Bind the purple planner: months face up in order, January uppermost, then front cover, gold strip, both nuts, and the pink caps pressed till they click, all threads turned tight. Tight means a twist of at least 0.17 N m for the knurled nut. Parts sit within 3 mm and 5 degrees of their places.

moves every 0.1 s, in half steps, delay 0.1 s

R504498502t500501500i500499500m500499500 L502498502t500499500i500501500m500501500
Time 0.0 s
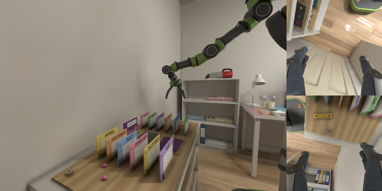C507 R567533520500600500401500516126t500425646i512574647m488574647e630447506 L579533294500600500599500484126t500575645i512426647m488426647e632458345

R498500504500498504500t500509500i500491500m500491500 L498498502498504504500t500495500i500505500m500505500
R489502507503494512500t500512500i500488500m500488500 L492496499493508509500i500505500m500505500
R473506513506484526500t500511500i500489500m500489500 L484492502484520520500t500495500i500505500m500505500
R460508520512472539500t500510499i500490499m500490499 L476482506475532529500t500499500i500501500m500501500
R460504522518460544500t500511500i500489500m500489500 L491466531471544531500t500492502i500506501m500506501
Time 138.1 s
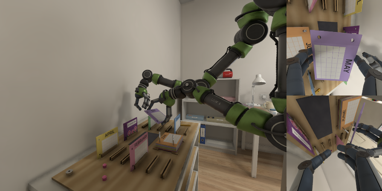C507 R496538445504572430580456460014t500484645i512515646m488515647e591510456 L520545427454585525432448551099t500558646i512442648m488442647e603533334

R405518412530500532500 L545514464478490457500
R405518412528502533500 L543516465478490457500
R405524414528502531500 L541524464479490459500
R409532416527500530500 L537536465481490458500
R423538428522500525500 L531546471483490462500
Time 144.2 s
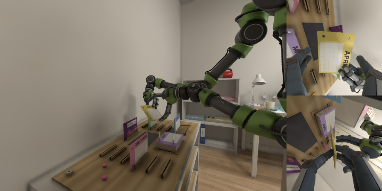C507 R516539451520547414564427475000t500492644i512508646m488507646e595512462 L518537430435567535452428549117t500567646i512434647m488433647e606532330

hold
hold
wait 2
L492508506499500498500
L480516514500498496500
L473524519
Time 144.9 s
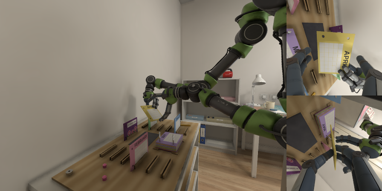C507 R516539451520546414563427475000t500492644i512508646m488507646e595512462 L517537430435568535451428549117t500567646i512434647m488433647e605533330

L473524519
L483518512
R502498499
hold
L501500497t500496500i500504500m500504500
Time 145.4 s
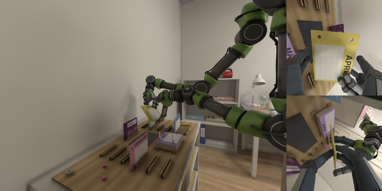C507 R516539451520546414563427475000t500492644i512508646m488507646e595512462 L513542434436569534450429549117t500567646i512434647m488433647e603533334

Lt500488500i500512500m500511500
Lt500488500i500512500m500511500
Lt500498500i500501500m500500499
Lt500497501i500502501m500501501
Lt500489502i500508502m500508502
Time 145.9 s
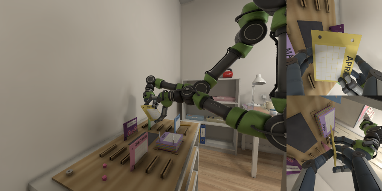C507 R516539451520546414563427475000t500492644i512508646m488507646e595512462 L512542434436569534450429549102t500560645i512441646m488440646e603533334

Rt500510495i500490495m500490495 Lt500482502i500515502m500514502
R503496501t500504499i500497499m500496499
R502496504t500499500i500501500m500501500 Lt500481501i500516501m500515501
R500492509505498502500t500498500i500502500m500502500
R497488517511498504500t500497500i500503500m500503500 L504498498499500498500m500514501
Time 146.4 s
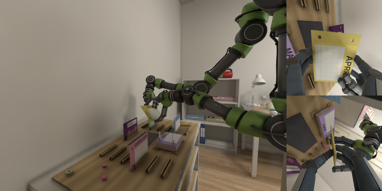C507 R516539451520546414563427475001t500491645i512509647m488508647e595512462 L512542434436569534450429549100t500558646i512441647m488441647e603533334

R493478532520496506500t500496500i500504500m500504500 L506500495498498495500
R491472542530494508500t500495500i500505500m500506500 L511502491495496489500
R491476542537490509500 L520506482491494480500
R491488533540488510500t500497500 L530508473489494472500
R493502523541488512500 L540510466485492463500
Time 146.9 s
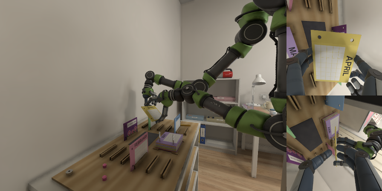C507 R515535458521560423567434467012t500485645i512514646m488514647e593509463 L514543432439573531445433550099t500558646i512442647m488441647e603533335

R494508516543490511500 L542512463483492459500
R495512513543490511500 L544514462481490458500
R497514512543490511500 L542514463481490458500
R496514511543488511500 L542514463483490457500
R496514511543488511500 L542516463483490457500
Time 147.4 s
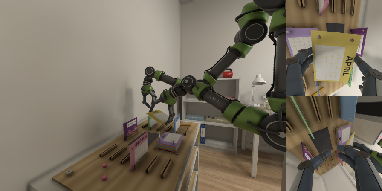C507 R513537463520582447575452455014t500484645i512515646m488516647e593511458 L523546424462591518426458552099t500558646i512442647m488441647e601533337

R494514511543490511500 L541526464483490457500
R497514512543490511500 L537536465482490460500
R495514513543490513500 L531548471483492464500
R497516512543488513500 L522550477486492469500
R495520513543488511500 L515538484492494477500
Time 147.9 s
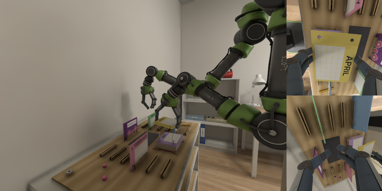C507 R511541467516596477582475449014t500484645i512515646m488516647e596514452 L531553416490599504414489550099t500558646i512442647m488441647e599534341

R497526512541490512500 L507522490
R497534512537492509500 L505508496498500495500
R498542510531492510500
R499536507520494506500
R500524504512496503500
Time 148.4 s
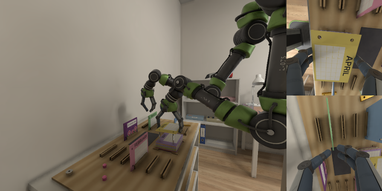C507 R510548470508599507587496451014t500484645i512515646m488516647e602519446 L533558414501600500412501548099t500558646i512442647m488441647e598534342

hold
hold
hold
hold
L502504499
L503508501500498500500
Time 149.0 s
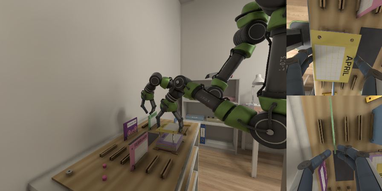C507 R510551471507599513588500453014t500484645i512515646m488516647e603520445 L533558414501600499412501548099t500558646i512442647m488441647e598534342

L503510501
L503510501
L502512499
L502512499
L502508499
